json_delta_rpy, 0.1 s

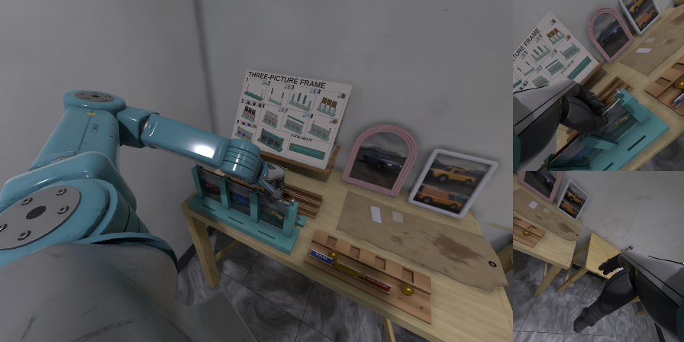R 396 -334 283, 0 0 -100, 100 0 0, 96, tips 15 -12 123, 21 106 124, 4 106 125. L 412 352 172, 3 -2 -100, -95 -31 -2, 0, tips 17 -42 123, 23 -54 124, 5 -54 122. Base. Head 51 39. Camera 119 66 605, 49 60 -63, 77 -64 0

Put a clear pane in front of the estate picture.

{"left": {"grip": 0.07}}
